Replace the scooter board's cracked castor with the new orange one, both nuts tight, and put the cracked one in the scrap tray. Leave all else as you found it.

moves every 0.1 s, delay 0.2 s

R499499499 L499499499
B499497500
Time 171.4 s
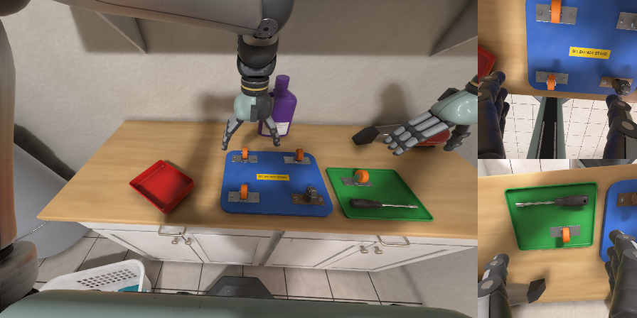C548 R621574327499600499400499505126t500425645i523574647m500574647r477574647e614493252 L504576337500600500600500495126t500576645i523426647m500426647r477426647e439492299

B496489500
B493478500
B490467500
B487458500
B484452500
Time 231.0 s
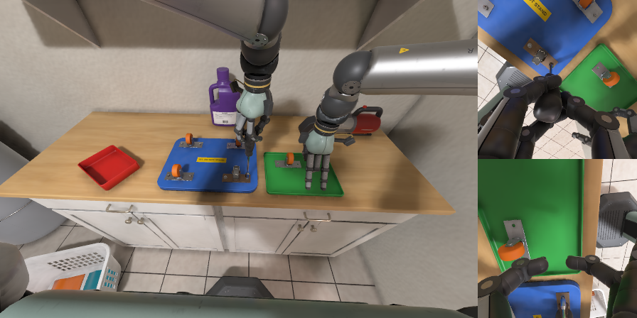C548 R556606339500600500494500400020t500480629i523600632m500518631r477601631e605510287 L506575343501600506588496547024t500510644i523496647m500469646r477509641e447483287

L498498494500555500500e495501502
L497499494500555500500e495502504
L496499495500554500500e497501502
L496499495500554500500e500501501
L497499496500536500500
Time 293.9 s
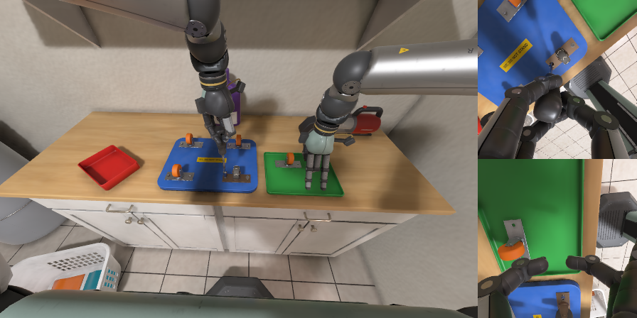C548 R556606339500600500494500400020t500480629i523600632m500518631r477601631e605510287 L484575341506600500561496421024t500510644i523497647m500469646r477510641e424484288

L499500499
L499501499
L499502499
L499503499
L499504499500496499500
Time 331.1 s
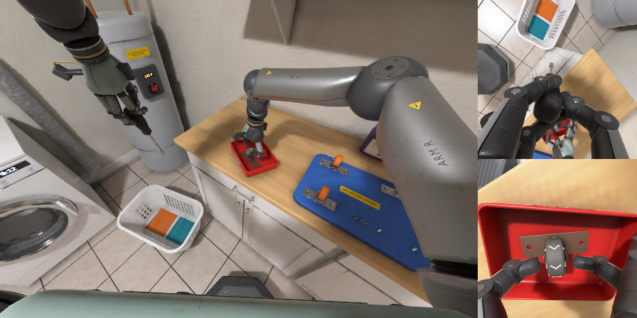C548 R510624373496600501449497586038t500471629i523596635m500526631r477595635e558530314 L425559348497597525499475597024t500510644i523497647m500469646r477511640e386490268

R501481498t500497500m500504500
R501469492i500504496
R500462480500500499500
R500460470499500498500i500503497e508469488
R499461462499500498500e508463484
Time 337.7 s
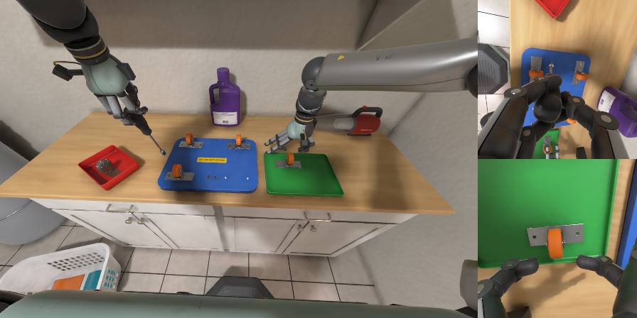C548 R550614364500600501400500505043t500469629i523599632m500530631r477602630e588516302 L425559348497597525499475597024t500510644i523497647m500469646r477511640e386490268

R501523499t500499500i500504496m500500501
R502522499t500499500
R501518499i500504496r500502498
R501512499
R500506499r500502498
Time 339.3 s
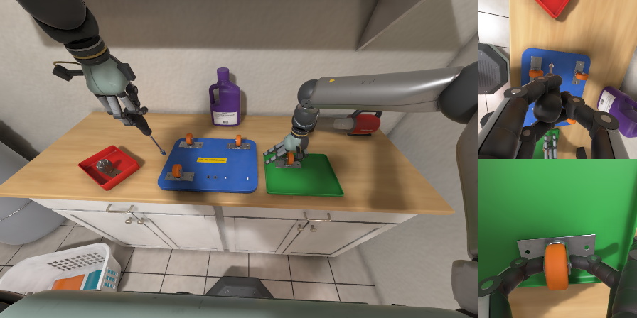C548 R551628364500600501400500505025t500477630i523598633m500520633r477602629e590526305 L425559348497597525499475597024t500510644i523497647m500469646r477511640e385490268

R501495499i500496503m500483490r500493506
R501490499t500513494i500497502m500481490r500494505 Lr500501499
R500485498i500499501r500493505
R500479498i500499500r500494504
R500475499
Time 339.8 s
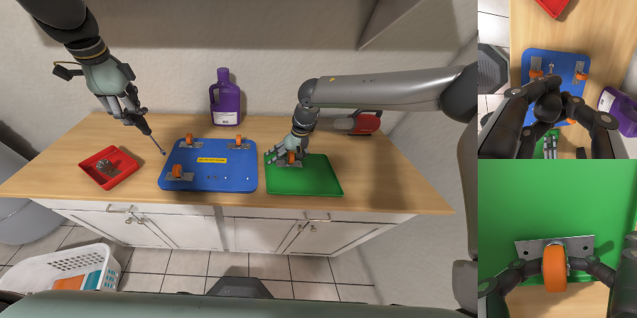C548 R551627364500600501400500505023t500477628i523590639m500518630r477595636e590525305 L425559348497597525499475597024t500510644i523497647m500469646r477510641e385490268

R500474499m500480489r500496503
R500482499i500495502r500495503
Ri500493504r500497502
Ri500493504r500500499
Ri500494503r500499500
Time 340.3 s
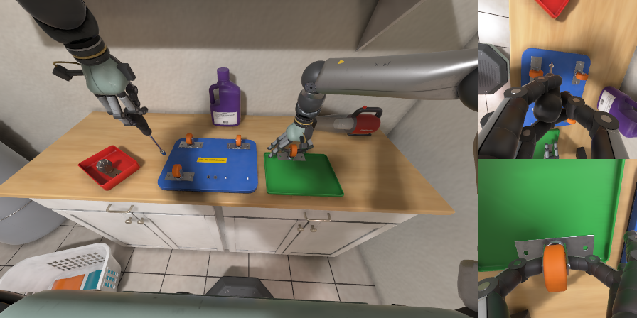C548 R551616364500600501400500505023t500477628i523587640m500518630r477587641e590520303 L425559348497597525499475597024t500510644i523497647m500469646r477511640e385490268

hold
Rr500495502
R497498497
R491495496i500499500r500495502
R481493494r500496502
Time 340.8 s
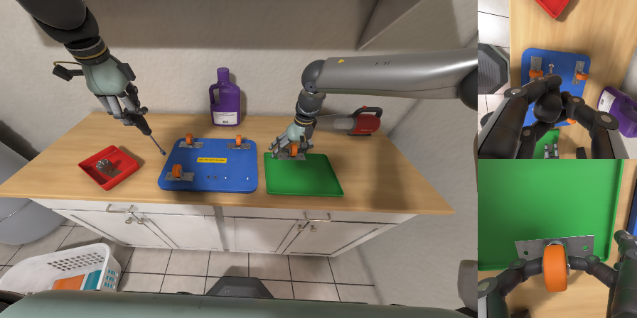C548 R551616364500600501400500505023t500477628i523579645m500518630r477582643e590520303 L425559348497597525499475597024t500510644i523497647m500469646r477511640e385490268

R469491491e484495505
R461492488500499501500e480495506
R456494486e477497507
R453497486500500501500e475501509
R453498486e473502509
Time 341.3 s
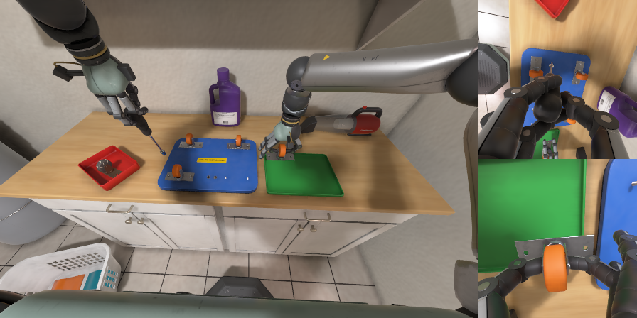C548 R536613360499600501400499505023t500477628i523578645m500518630r477578645e584518304 L425559348497597525499475597024t500510644i523497647m500469646r477511640e385490268

R452499486500500501500e471502509
R453499486500500502500e471503508
R453501486e470504507
R455505486e467506507
R462508489
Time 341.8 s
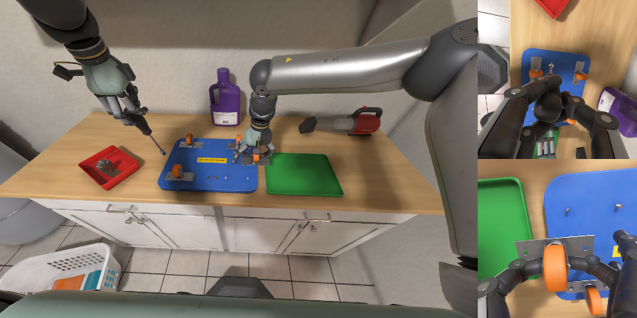C548 R509613353498600501400498505023t500477628i523578645m500518630r477577645e570518309 L425559348497597525499475597024t500510644i523497647m500469646r477511640e386490268

R473510492
R485510495
R495507497
R500503498
hold
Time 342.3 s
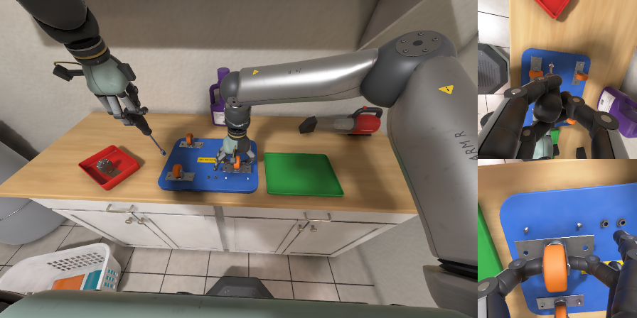C548 R494618349498600501400498505023t500477628i523578645m500518630r477577645e558522312 L425559348497597525499475597024t500510644i523497647m500469646r477511640e386490268

hold
hold
R501500493501500500500
R502501488
R503502484
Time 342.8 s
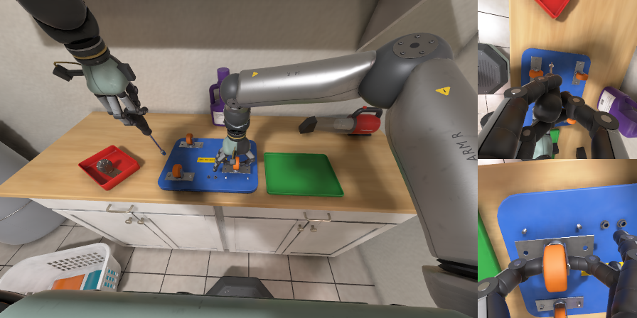C548 R493619349497600501400497505023t500477628i523578645m500518630r477577645e557522312 L425559348497597525499475597024t500510644i523497647m500469646r477511640e386490268

R503503483501500501500
R502505488
R501505494
R501506498
R500507499 Lr500499501
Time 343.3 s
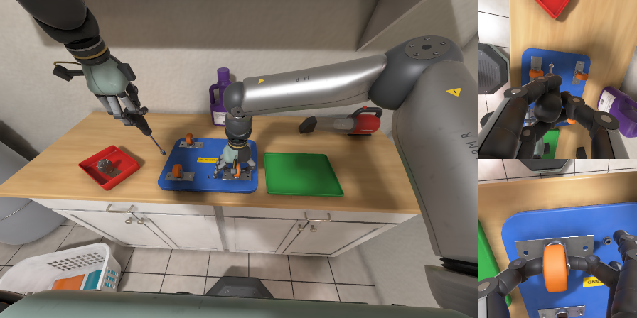C548 R494621342497600503400496505023t500477628i523578645m500518630r477577645e561523312 L425559348497597525499475597024t500510644i523497647m500469646r477511640e386490268

R501507499
R501505499
R501502499
R501500499
Lr500501499
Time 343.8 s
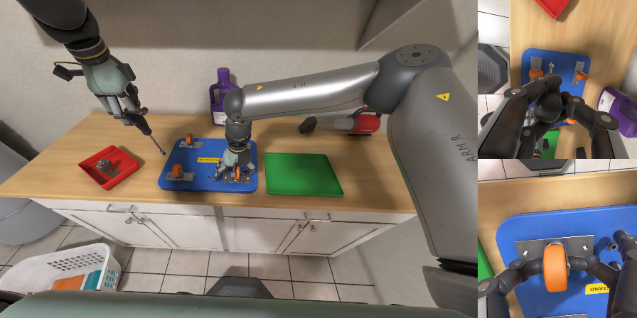C548 R494625342497600502400497505023t500477628i523578645m500518630r477577645e561525313 L425559348497597525499475597024t500510644i523497647m500469646r477510641e386490268

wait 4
R502499499
hold
hold
hold
Rt500506498m500489495
Rt500500501m500499500
Rt500499500m500501500
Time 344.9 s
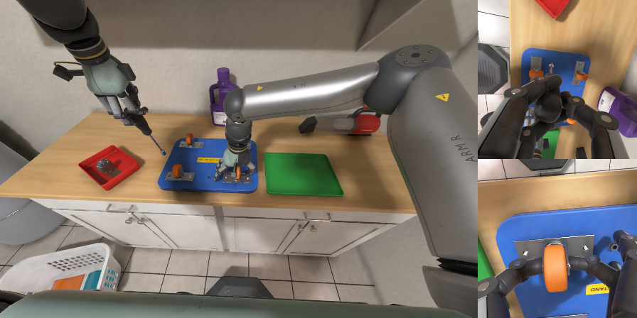C548 R494625342497600502400497505023t500477628i523578645m500518630r477577645e561526313 L425559348497597525499475597024t500510644i523497647m500469646r477511640e386490268

hold
Rt500499499m500500499
Rt500499499i500502499m500501499r500502499
Rt500495500i500503499m500505499r500503499
Rt500491500i500513493m500510499r500513493
Rt500494501i500517490m500508500r500516491
Rt500498500i500516490m500504500r500515491
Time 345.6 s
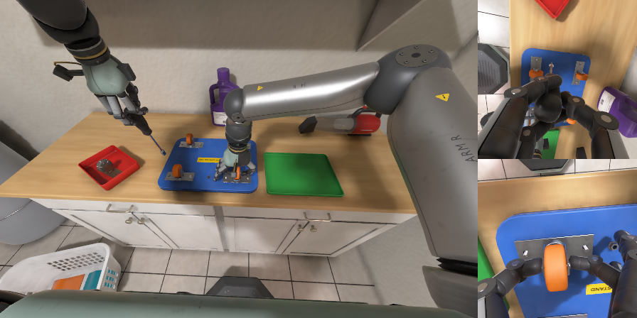C548 R494625342497600502400497505029t500474628i523579644m500521630r477579645e561526313 L425559348497597525499475597024t500510644i523497647m500469646r477511640e386490268

Ri500512491r500512491
Rt500502500i500508494r500508493
Rt500501501i500505496r500504497
Rr500502498
R501497499i500501499r500504496
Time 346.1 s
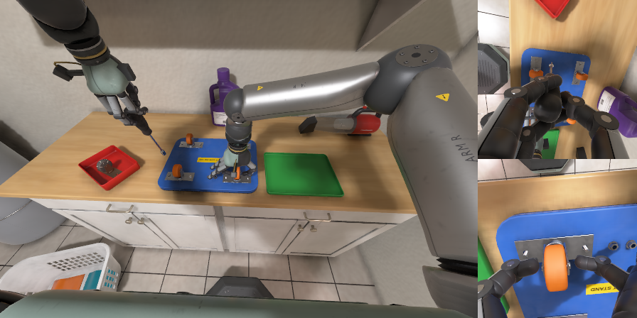C548 R494625342497600502400497505041t500469628i523600632m500528630r477597634e561526313 L425559348497597525499475597024t500510644i523497647m500469646r477511640e386490268

R501491499r500504497
R501482499500499500500e497488496
R500474498500498499500
R496473498500492499500t500504500m500497500
R492479499500483500500t500505500m500493500
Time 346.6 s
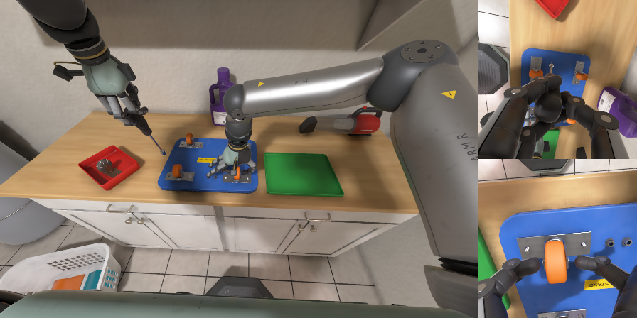C548 R494621342497600502400497504040t500470629i523602629m500528630r477602630e561523312 L425559348497597525499475597024t500510644i523497647m500469646r477511640e386490268

R488487500500474500500t500505500m500490500
R484493500501467499500t500504500m500495500
R482497500501464499500m500495500e475491495
R481498500500461499500t500502500e473490494
R482499499500462499500t500503499
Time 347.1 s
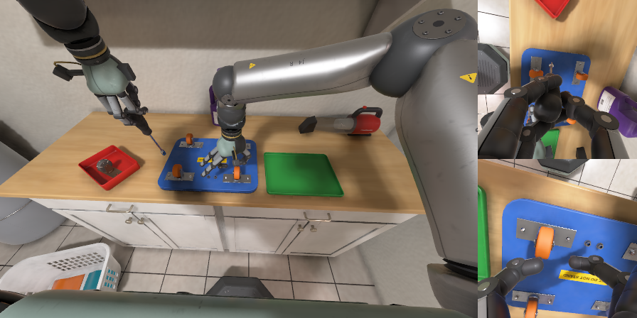C548 R489612343497600502405498468028t500475629i523603629m500520630r477603629e555516309 L425559348497597525499475597024t500510644i523497647m500469646r477511640e386490268

R483501499501463499500t500504499
R484508500501463499500t500501499m500498499
R484516501500462500500t500503498i500496503m500493497r500496503
R487523500500466500500t500502500i500500499m500500501r500500499
R490526500501471500500t500502500i500500501m500498500r500499500
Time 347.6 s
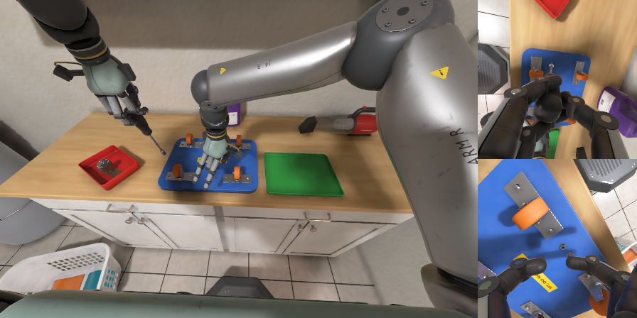C548 R478613343499600500451500413021t500478629i523603629m500517630r477603629e541513307 L425559348497597525499475597024t500510644i523497647m500469646r477511640e386490268

R493521499501480500500t500501501i500503498m500504502r500503498
R497513499501489500500i500501499r500501500e493512503
R500506499r500501500e498510504
R501502498500499500500
hold
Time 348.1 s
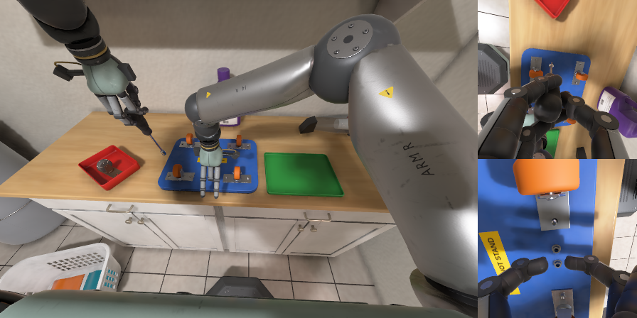C548 R473625344500600500495500400019t500480629i523603629m500517630r477603629e533518307 L425559348497597525499475597024t500510644i523497647m500469646r477511640e386490268

hold
R501499499
R501501499
R501504499i500500501
R501507499
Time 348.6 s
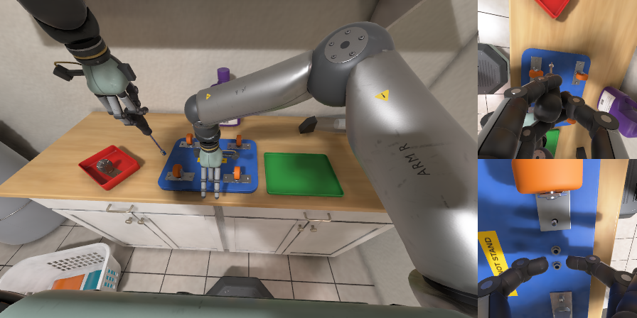C548 R473626344500600500496500400020t500480629i523602629m500518631r477602630e533519308 L425559348497597525499475597024t500510644i523497647m500469646r477511640e386490268

R501509499500499500500i500500501
R501510499
R501507499
R501503499i500501499e501508503
Ri500502498
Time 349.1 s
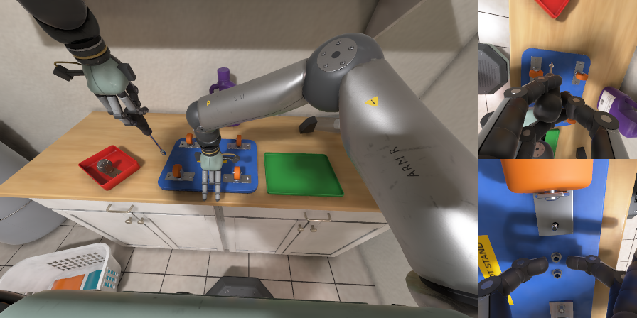C548 R473630344500600499496499400020t500480629i523601630m500518631r477602630e533522309 L425559348497597525499475597024t500510644i523497647m500469646r477511640e386490268

hold
hold
Rt500504500i500502498m500496500
Rt500505500m500495500
Rm500495500
Rt500504500m500495500
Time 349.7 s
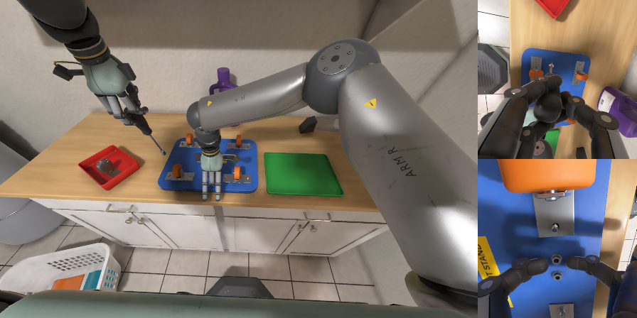C548 R473631344500600500496500400019t500481629i523601631m500517631r477602630e533523310 L425559348497597525499475597024t500510644i523497647m500469646r477511640e386490268

Rt500503500m500495500
Rt500503500m500495500
Rt500504500m500495500
Rt500502500m500499500
Rt500501499i500502498m500497498
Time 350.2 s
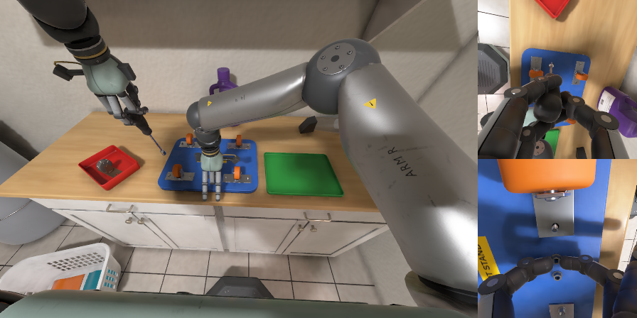C548 R473631344500600500496500400006t500486629i523600631m500510631r477602630e533523309 L425559348497597525499475597024t500510644i523497647m500469646r477511640e386490268

Rt500502497i500498501m500494496r500497503
R501498498i500496504r500494505
R501496499t500503498i500495504m500494497r500492506 Lr500499501
R501492499i500496503r500494505
R501487499r500493505
R501488499i500496502r500494504
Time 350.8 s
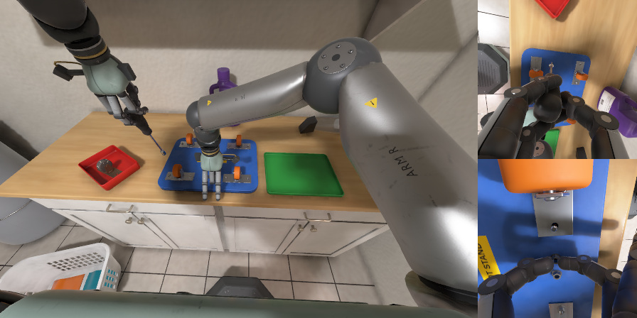C548 R473630344500600500496500400004t500486629i523595635m500508630r477596634e533523309 L425559348497597525499475597024t500510644i523497647m500469646r477511640e386490268

Ri500497502r500497502
R501498498i500496502r500497502 Lr500501499
Ri500495503r500497502
hold
R501496499i500495503
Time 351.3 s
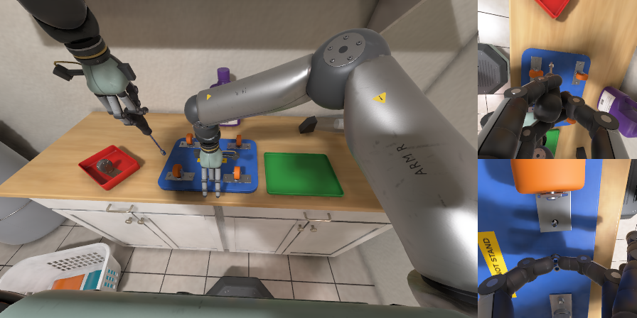C548 R473626344500600500496500400004t500486629i523589639m500508631r477589640e534521309 L425559348497597525499475597024t500510644i523497647m500469646r477510641e386490268

R501491499
R502486498500498500500
R505485498500494500500
R508487497500490500500
R511493496500487500500
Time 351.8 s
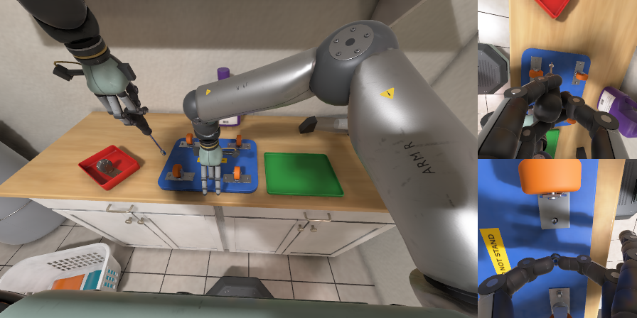C548 R473622343500600500499500400004t500486629i523584643m500508631r477587641e534519308 L425559348497597525499475597024t500510644i523497647m500469646r477511640e386490268

R511498496500486500500
R510501496500487501500
R508502496500490501500
R505503497500494500500
hold
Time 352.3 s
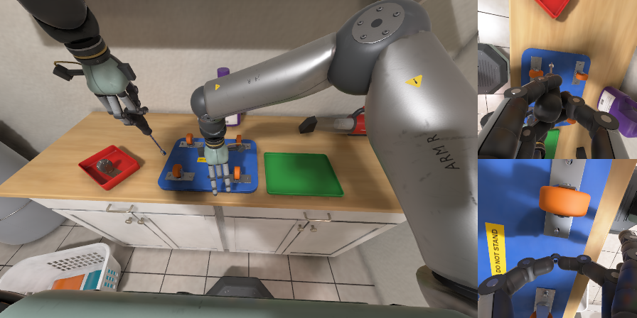C548 R478621342499600499522500402004t500486629i523584643m500508631r477587641e539514307 L425559348497597525499475597024t500510644i523497647m500469646r477511640e386490268

R501500499
hold
hold
R505503499
R508507500
